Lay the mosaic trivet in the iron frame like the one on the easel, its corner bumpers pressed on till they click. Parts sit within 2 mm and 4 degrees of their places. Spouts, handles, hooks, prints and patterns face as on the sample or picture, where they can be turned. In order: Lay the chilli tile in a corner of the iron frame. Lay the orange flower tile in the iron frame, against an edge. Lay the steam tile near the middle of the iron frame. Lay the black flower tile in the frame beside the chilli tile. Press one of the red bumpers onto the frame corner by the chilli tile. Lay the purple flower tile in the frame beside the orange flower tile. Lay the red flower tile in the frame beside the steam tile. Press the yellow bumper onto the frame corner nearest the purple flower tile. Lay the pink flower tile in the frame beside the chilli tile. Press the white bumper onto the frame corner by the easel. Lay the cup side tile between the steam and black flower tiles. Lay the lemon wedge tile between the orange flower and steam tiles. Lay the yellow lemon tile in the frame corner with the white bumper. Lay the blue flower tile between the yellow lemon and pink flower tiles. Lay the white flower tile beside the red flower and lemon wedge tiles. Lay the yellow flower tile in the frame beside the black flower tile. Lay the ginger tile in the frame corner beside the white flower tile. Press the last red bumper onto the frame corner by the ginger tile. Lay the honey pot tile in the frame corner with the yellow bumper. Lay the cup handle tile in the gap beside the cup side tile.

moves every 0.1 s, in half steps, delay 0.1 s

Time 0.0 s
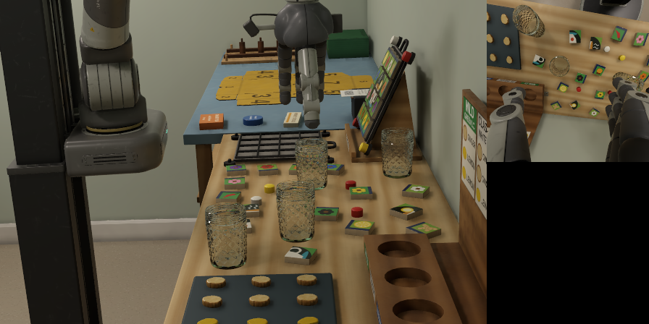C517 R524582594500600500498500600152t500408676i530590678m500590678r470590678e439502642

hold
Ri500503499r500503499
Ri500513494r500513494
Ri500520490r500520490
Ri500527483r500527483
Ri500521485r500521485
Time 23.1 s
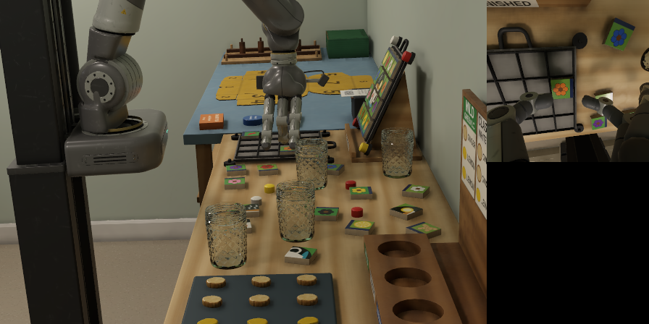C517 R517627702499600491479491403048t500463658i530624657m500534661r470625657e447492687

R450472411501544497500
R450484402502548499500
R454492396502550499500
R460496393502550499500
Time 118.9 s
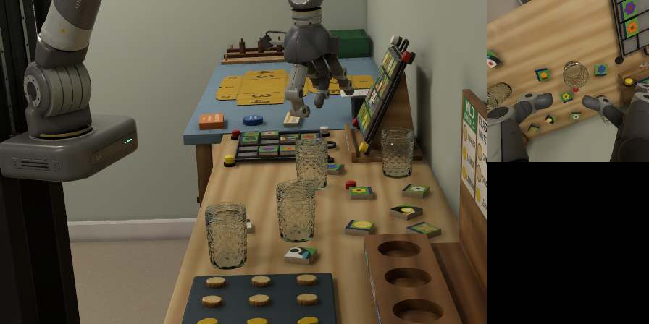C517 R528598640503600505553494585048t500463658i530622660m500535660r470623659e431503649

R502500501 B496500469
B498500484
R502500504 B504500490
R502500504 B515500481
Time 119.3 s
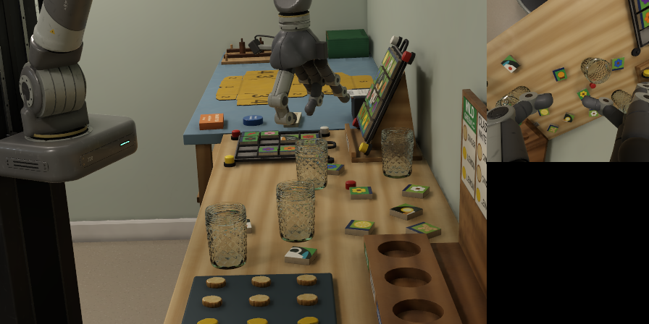C517 R524598631503600505559494581048t500463658i530622660m500535660r470623659e428503646

R501502498 B527499465
B534499456
B532499459
B522500472
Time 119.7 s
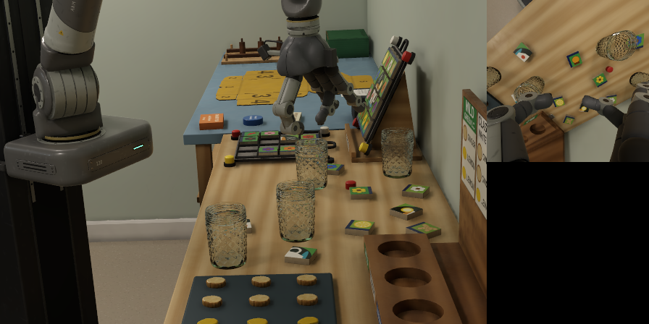C517 R527599608504600504568494573048t500463658i530622660m500535660r470623659e434503634

hold
hold
hold
hold
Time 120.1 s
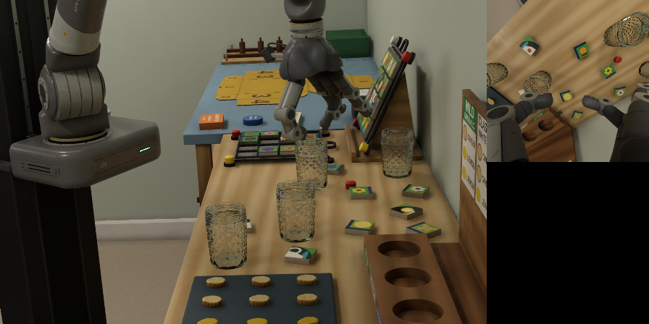C517 R527598605504600504569494572048t500463658i530622660m500535660r470623659e435503632

hold
hold
hold
E513499
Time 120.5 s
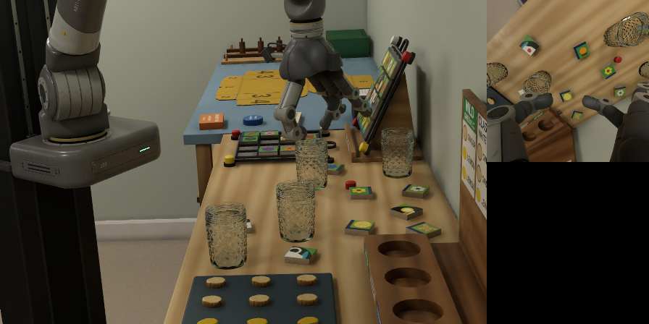C517 R527598604504600504569494572048t500463658i530622660m500535660r470623659e435503632

E540496
E575492
E605489
E624487
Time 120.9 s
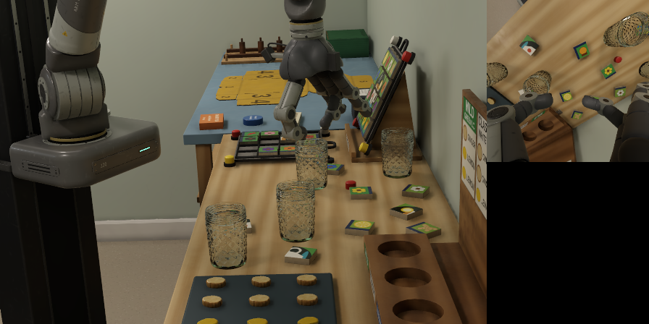C517 R527598604504600504569494572048t500463658i530622660m500535660r470623659e435503632

E626487
E611489
E582492
hold
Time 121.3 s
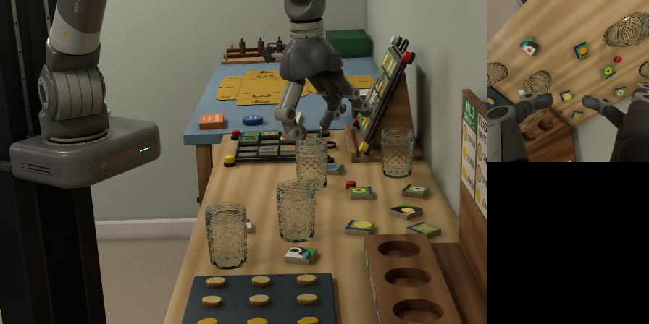C517 R527598604504600504569494572048t500463658i530622660m500535660r470623659e435503632

hold
hold
hold
hold
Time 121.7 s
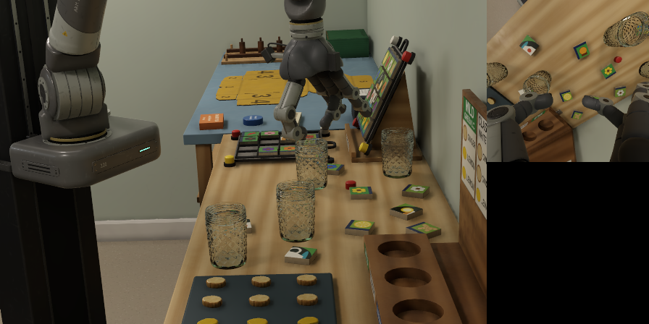C517 R527598604504600504569494572048t500463658i530622660m500535660r470623659e435503632

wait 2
R487500499500492500500
R474500496500482500500
R459502492500474500500
R450504490498466500500
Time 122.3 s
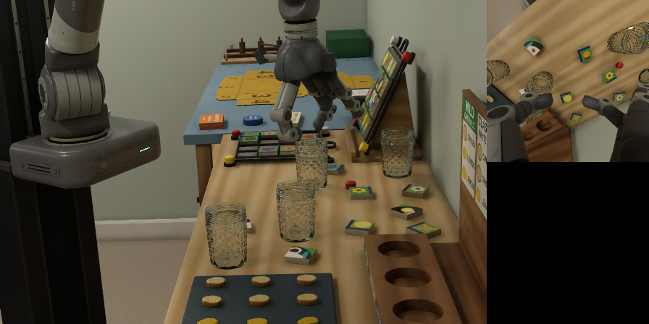C517 R522599603503600504560495580048t500463658i530622660m500535660r470623659e431501633

R444508491500464500500
R444510491500464500500
R444516489500462502500
R446520491500462502500
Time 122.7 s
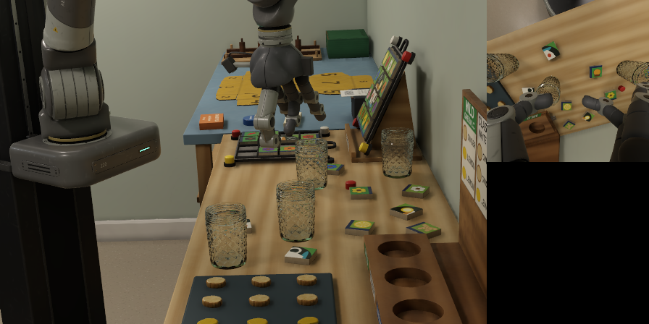C517 R509602601502600505531495595048t500463658i530622660m500535660r470623659e424498636

R446530491500464500500
R444538491500464500500
R444556491500464502500
R450574490500466502500
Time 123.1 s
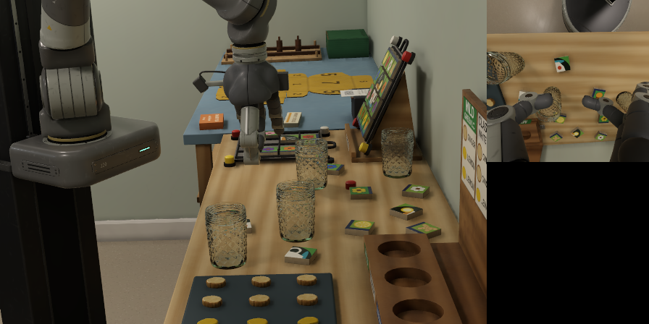C517 R496612599500600505503495600048t500463658i530622660m500535660r470623659e419497636

R461588493500474500500
R472590497500482500500
R485572498500490500500
R496548499
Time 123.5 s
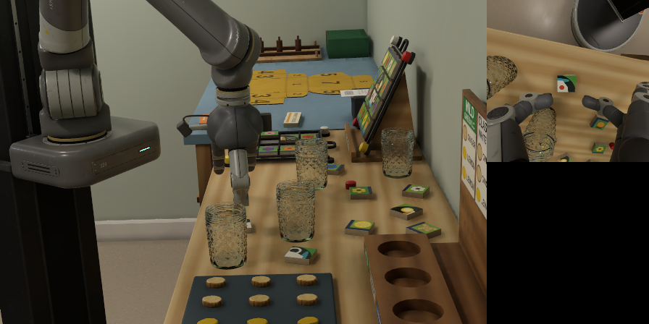C517 R491630598500600506491494599048t500463658i530622660m500535660r470623659e420501628

R500522500
hold
hold
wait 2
R500506500
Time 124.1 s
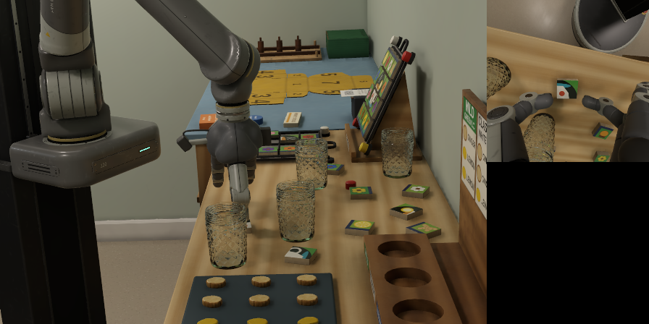C517 R491631598500600505491495599048t500463658i530622660m500535660r470623659e420502626

R500516500498500500500
R500526500
R498532500
R498530500
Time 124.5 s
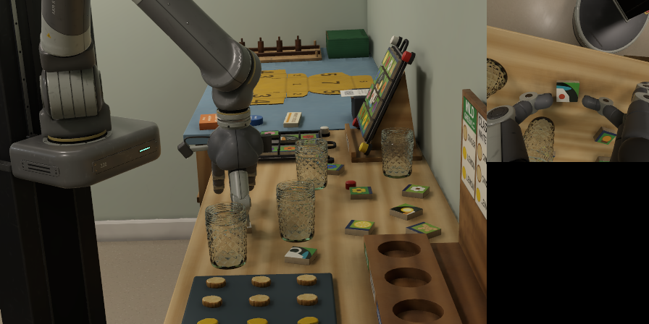C517 R491636598499600505491495600048t500463658i530622660m500535660r470623659e422503624

R500520500
hold
R500502500
hold
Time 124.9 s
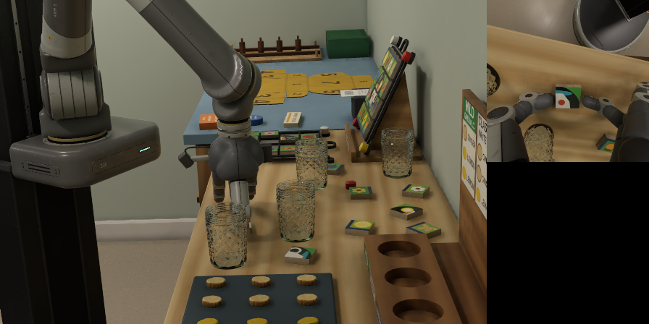C517 R491639598500600504491496600048t500463658i530622660m500535660r470623659e423504622

hold
Rt500504500i500503497m500496500r500502498
Rt500505500m500495500
Rm500495500
Rt500504500m500495500
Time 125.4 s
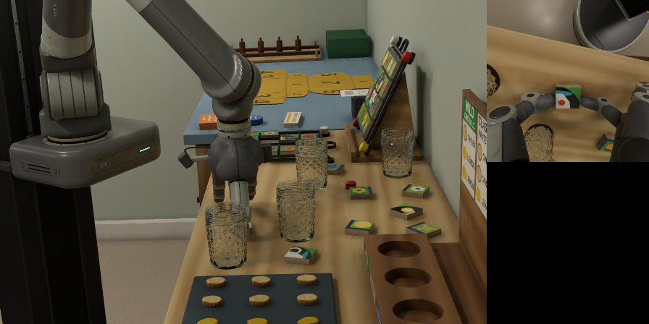C517 R491639598500600504491496600040t500467658i530621660m500530660r470622660e423504622

Rt500506500m500495500
Rt500501500m500499500
Rt500503498i500502498m500495497r500501499
Ri500501499r500499500
Rt500504499i500500499m500494498r500499501
Rt500503499i500500499m500495499
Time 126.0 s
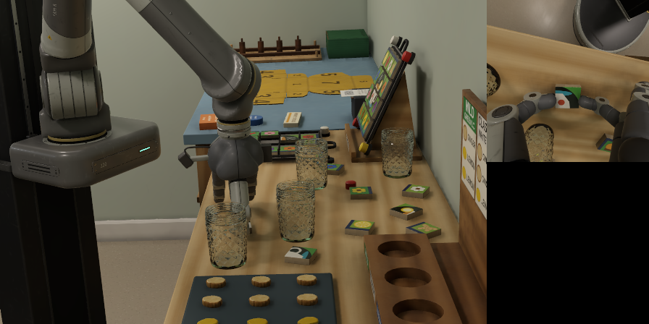C517 R491639598500600504491496600036t500469658i530619662m500528659r470619662e423504622

Ri500501499r500501499
hold
hold
Rr500499501
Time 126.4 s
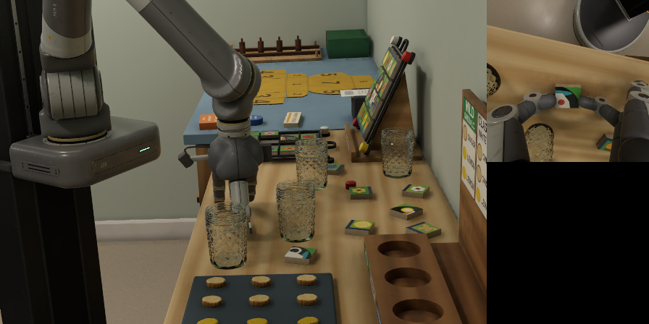C517 R491639598500600504491496600036t500469658i530615665m500528660r470619662e423504622

R500498500r500498502
R500486502
R501470506t500504499r500501499
R503456530i500503498m500494498r500501499
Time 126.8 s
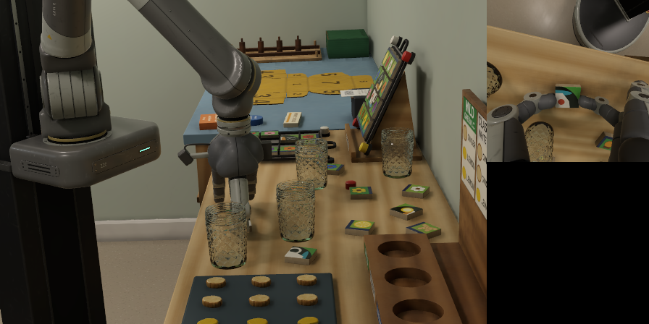C517 R492634599500600504491496600035t500469658i530615665m500528660r470617664e422503625

R508450558500502500500
R510458584t500505498i500501499m500492497r500500499
R513474596502502501500
R515486601502504501500t500507497i500498502m500490496r500501499
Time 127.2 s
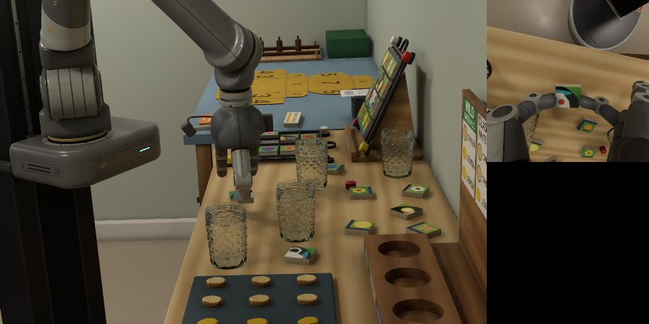C517 R494627618500600505493495600035t500469658i530617664m500528660r470612667e421497637

R515492603502504500500i500496503m500489496r500502498
R513496604502502500500t500508497i500497502r500502498
R513498604502502500500m500488495
R513500604502504500500t500509497i500502499m500487495r500503498
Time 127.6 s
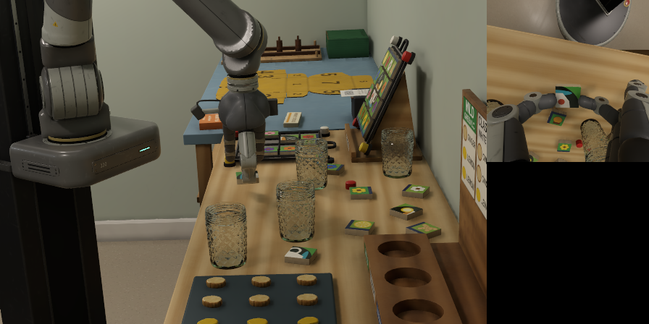C517 R497626638500600505495495600035t500469658i530610669m500528660r470609670e422494647

R513500602502504500500t500509496i500503498m500486494e509496520
R513500604e512498514
R515500601504502499500t500510495i500499500m500484493r500501499e516500517
R515500603504504499500e518502516
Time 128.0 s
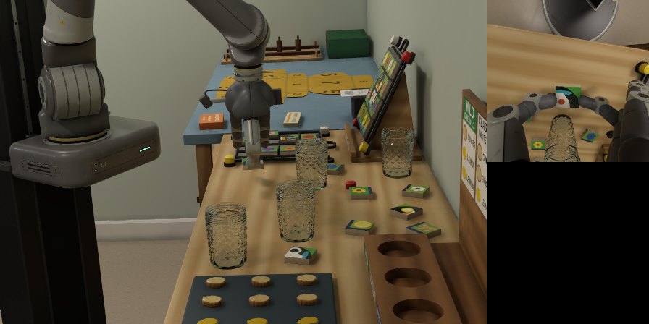C517 R500626661500600506498494600035t500469658i530612668m500528660r470611668e425493652

R515498603t500511495i500498501m500482492r500499501
R515498601502502500500i500493504
R513500604502502500500t500512495i500492505m500481492r500500499
R513500604502504500500i500492505r500499500
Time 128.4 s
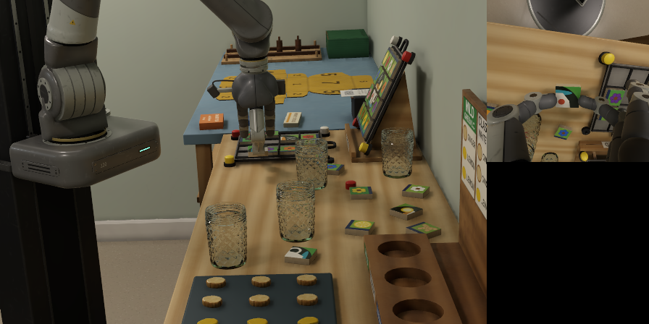C517 R503626687500600506501494600035t500469658i530604672m500528661r470608670e431494655

R515500601i500494503r500497502
R515500601502502500500r500493504
R515498603504502499500
R513498604504504499500t500512494i500496502m500481491r500496502
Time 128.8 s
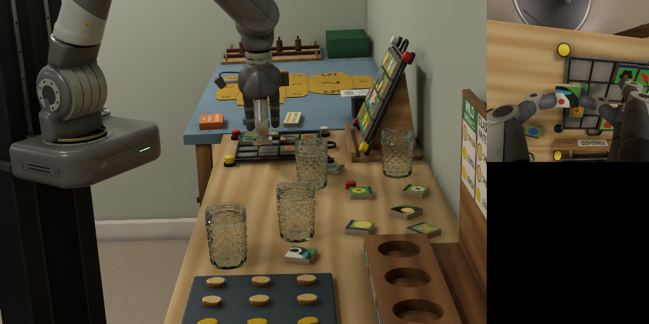C517 R506626710500600507503493600035t500469659i530599674m500528661r470602673e441497658

R513502602i500496502r500497502
R514508599502502500500r500497502
R512514590502502500500
R507520560502502500500i500498500r500500499
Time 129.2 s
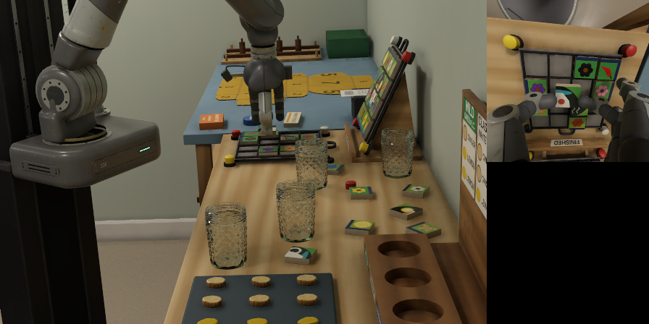C517 R509628728500600507505493600035t500469659i530596676m500528661r470599675e453502665

R503524530
R502514510r500499500
R500504502r500496502
hold
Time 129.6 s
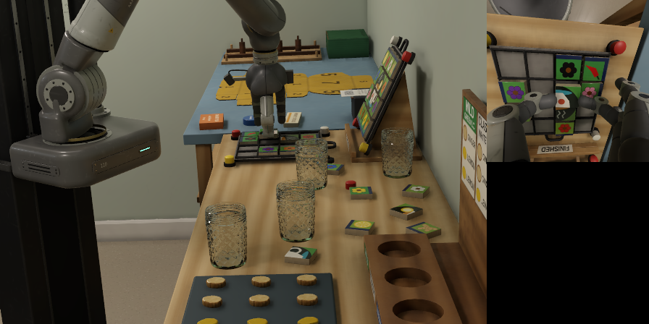C517 R510631733500600508506492600035t500469659i530594676m500528661r470598675e457504667

hold
hold
R501508498
R501516498
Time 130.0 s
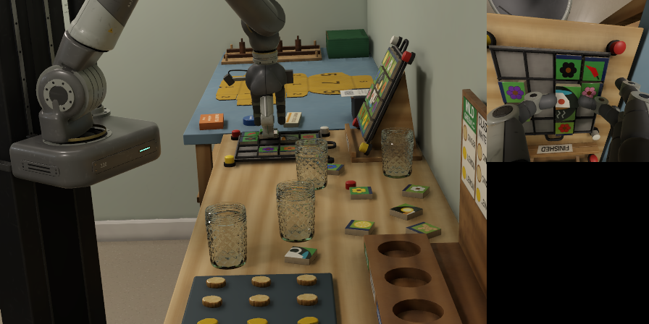C517 R510632732501600508506492600035t500469659i530594676m500528661r470596676e457504667

R502518500
R500514500
R498508500
hold
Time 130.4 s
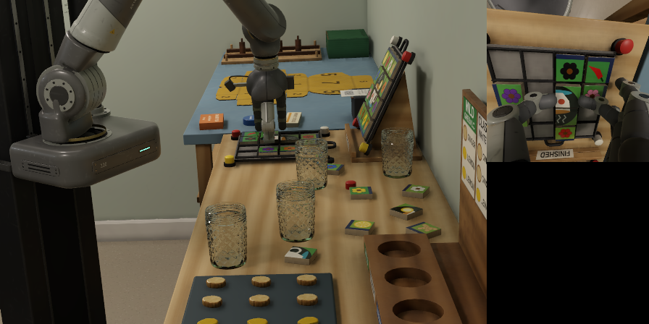C517 R510635732501600508506492600035t500469659i530594676m500528661r470596676e459505667

R500500500
hold
Rt500509496m500486494r500499500
Rt500503499m500495498
Rt500499500m500501500r500501500
Rt500498500m500502500r500501500
Rt500496500m500504500
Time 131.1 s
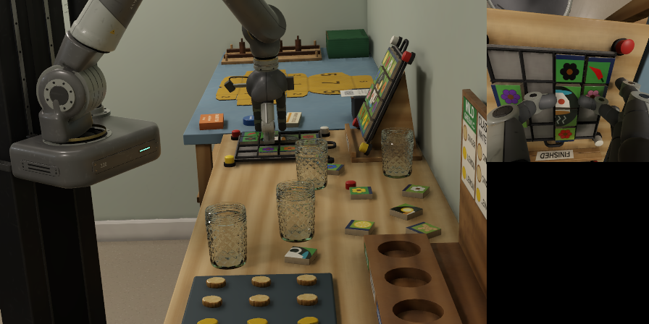C517 R510635732501600508506492600036t500469658i530594676m500528661r470596676e459505667

Rt500493500i500509496m500507500r500508496
Rt500495500i500516492r500516491
Ri500521488m500503499r500521487
Ri500519488r500518487
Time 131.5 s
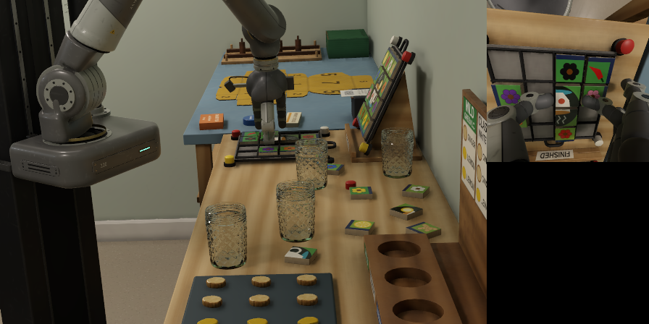C517 R510635732501600508506492600048t500463658i530609669m500535661r470611668e459505667

Ri500514490r500512491
R500498500i500508493r500507494
R500484498i500504496r500504496
R501464496i500503497
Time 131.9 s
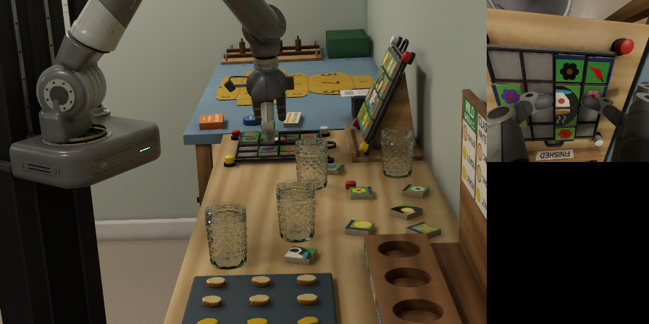C517 R510634732501600508506492600048t500463658i530621661m500535660r470623659e458505667

R508438482500498500500r500502498
R518422463498496500500
R528426439499494502500i500505496
R539440423500492502500
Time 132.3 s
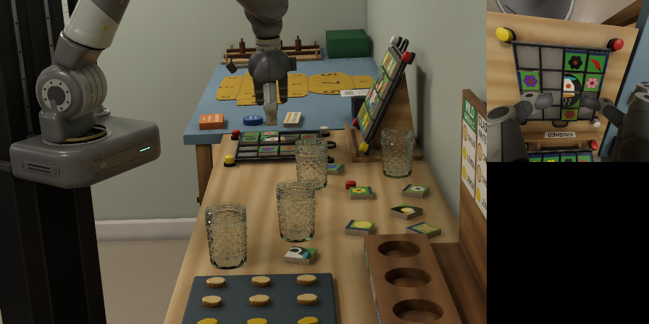C517 R514619725501600508503492600048t500463658i530623659m500535660r470625657e449500663

R542454411500492500500i500502498
R545464407498492500500
R545474407498492500500
R548482404498490500500
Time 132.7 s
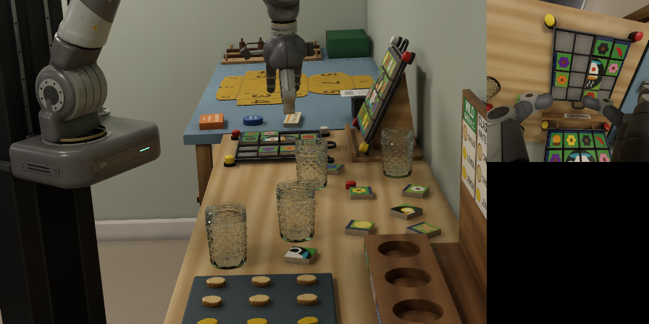C517 R523610705500600508496492600048t500463658i530625657m500535660r470625657e445499656

R546486402498490500500
R546490402498492500500
R546494402498492500500
R546496402498490500500
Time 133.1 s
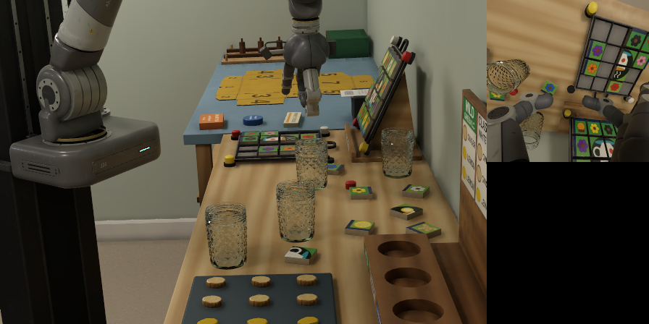C517 R533608683499600507489493599048t500463658i530625657m500535660r470625657e447502648

R546496402498490499500e521524458
R548498402498492499500
R546502402498492500500
R546504404498492500500
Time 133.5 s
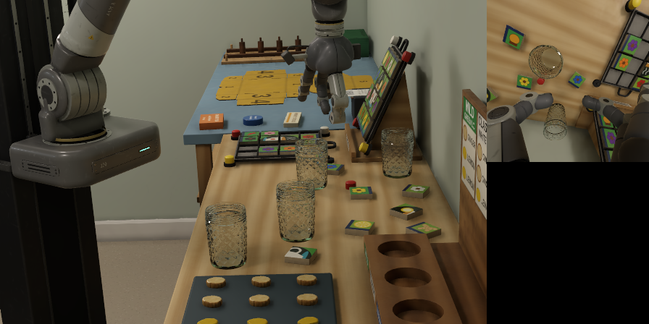C517 R544607661499600507481493598048t500463658i530625657m500535660r470625657e452508639

R546504404498492499500
R546506402498490499500
R546510402498490499500
R548516404500492498500
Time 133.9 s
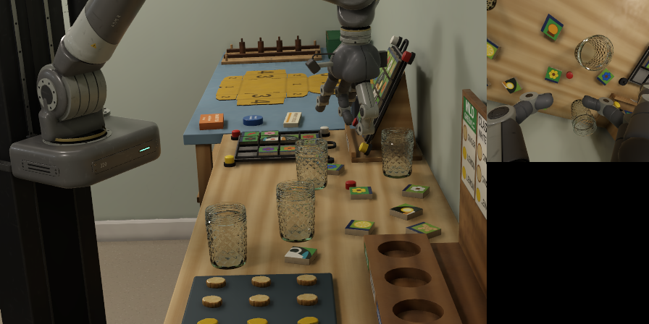C517 R554609640498600506474494596048t500463658i530625657m500535660r470625657e459516632

R546520404500492500500
R544526405498492500500
R544534411498492499500t500500499
R543544415498492499500
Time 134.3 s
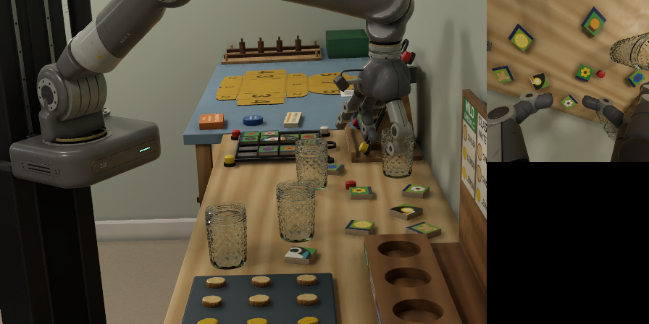C517 R564615619498600506468494595048t500463658i530625657m500535660r470625657e469529626

R535562425498492499500
R529572443498494499500
R517562467
R507542488
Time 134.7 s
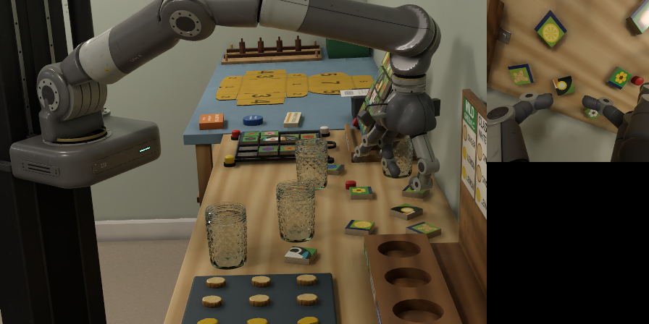C517 R570628606497600505464494593048t500463658i530625657m500535660r470625657e476543622

R501520498
R500506500
hold
hold
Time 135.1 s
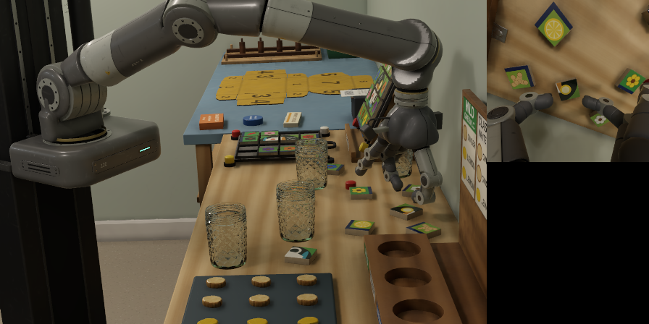C517 R570631606498600505464495593048t500463658i530625657m500535660r470625657e477544622

hold
R500504502500494500500
R499510502500490500500
R499524502500488500500
R499532502500488500500
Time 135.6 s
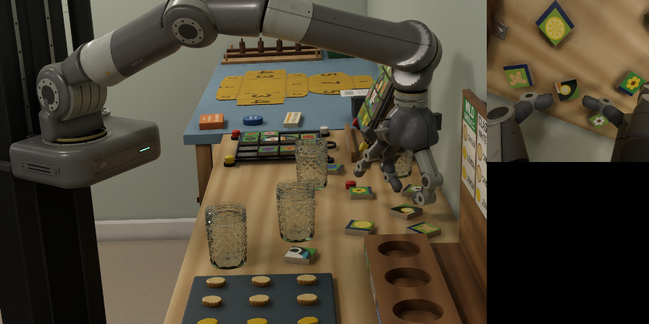C517 R570633606498600504459495591048t500463658i530625657m500535660r470625657e477545621

R500532502e500516490
R500524502
hold
hold
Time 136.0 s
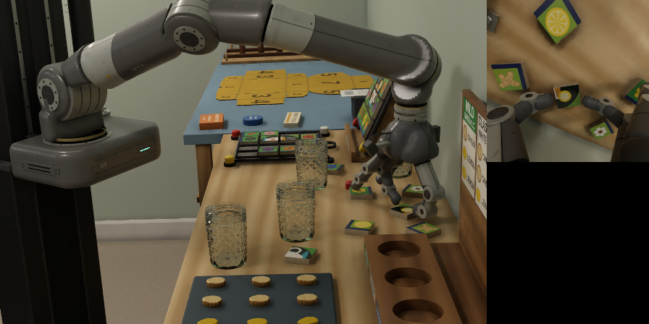C517 R570639607497600504456495589048t500463658i530625657m500535660r470625657e477547620

R500500500
hold
Rt500504500m500496500
Rm500495500
Rm500495500
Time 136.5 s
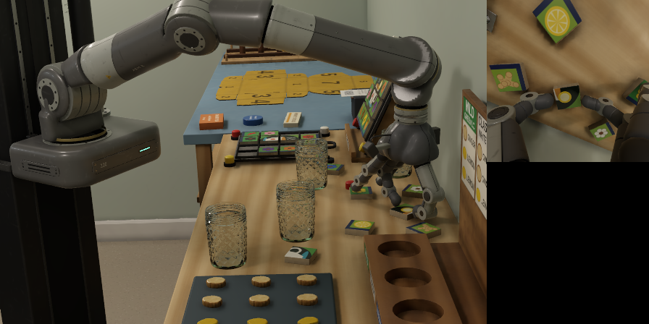C517 R570639607497600504456495589043t500466658i530625657m500532660r470625657e477547620

Rt500506500m500495500
Rt500506500m500495500
Rt500502500m500497499
Rt500505498i500495504m500490496r500495504
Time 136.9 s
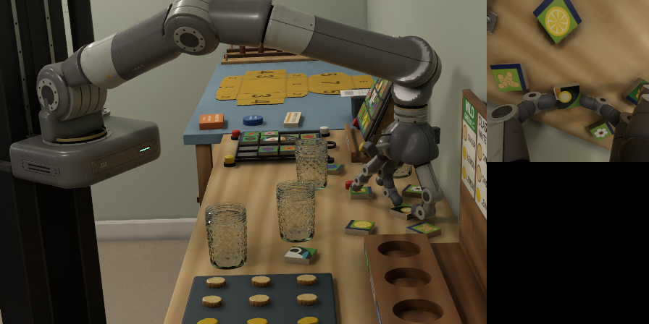C517 R570639607498600504456495589038t500468658i530625657m500530661r470625657e477547620

Rt500509495i500493506m500483492r500493506
Rt500511495i500492506m500482492r500492506
Rt500512495i500492506m500482492r500492506
Ri500492506r500492506
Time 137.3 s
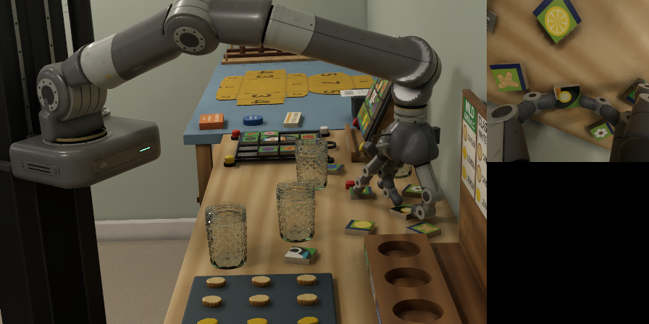C517 R570639607497600504456495589037t500468658i530616664m500529660r470616664e477547620

Ri500492505m500482492r500492505
Ri500492505r500492505
Ri500492505r500492505
R500498500500500498500i500492505r500492504
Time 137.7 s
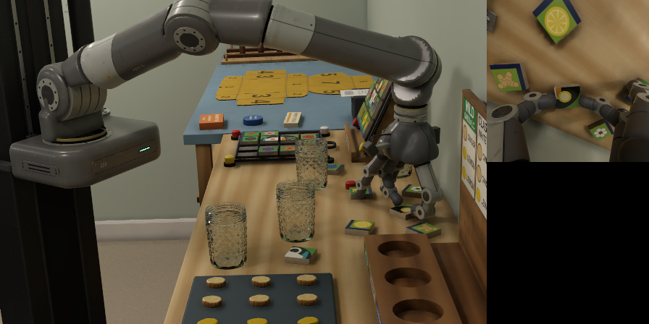C517 R570639607497600505456495589036t500469658i530610668m500528660r470605671e477547620

R500484500i500492505r500492504
R499466502t500512495i500492505m500482492r500493504
R492436518500502500500i500492504
R482412537500506500500i500493503r500496503
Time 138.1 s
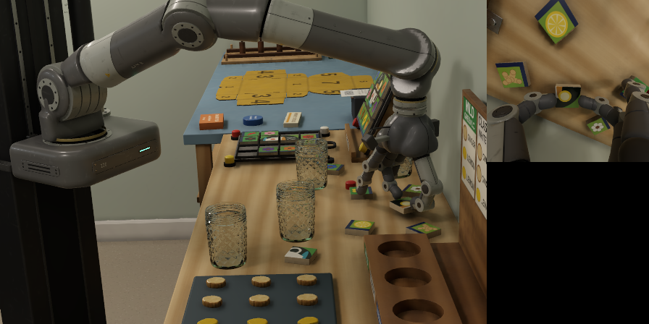C517 R570631608498600505456495590035t500469658i530601673m500528660r470598675e475543621

R471416565498514499500
R464436587498520499500i500496502
R461458600500524500500
R460474605500526502500
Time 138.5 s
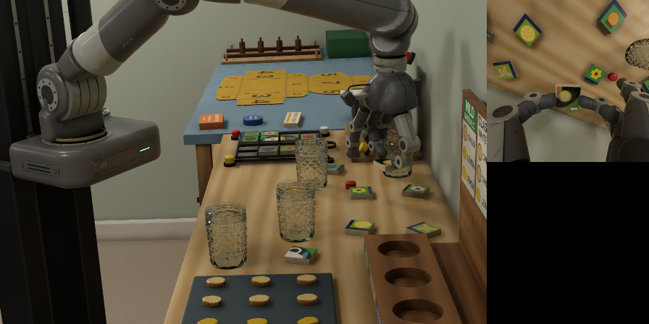C517 R562617626500600503469497595035t500469658i530595676m500528660r470595677e466525627

R459488611500530502500e471452532
R460494615500536500500
R462498612500542500500
R462498612500544500500
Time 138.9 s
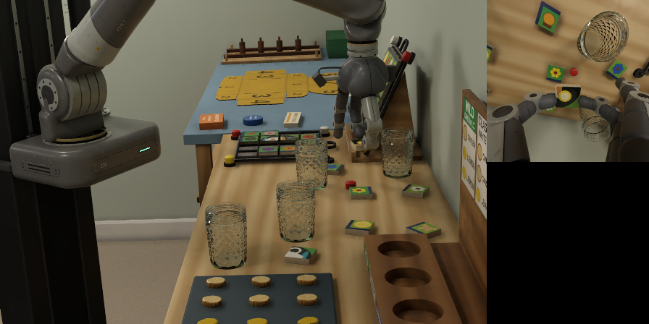C517 R554615651501600503496498600035t500469658i530594676m500528660r470595677e460515636

R459498611500550500500
R457498609502556500500
R455498608501564498500
R450500607501570498500
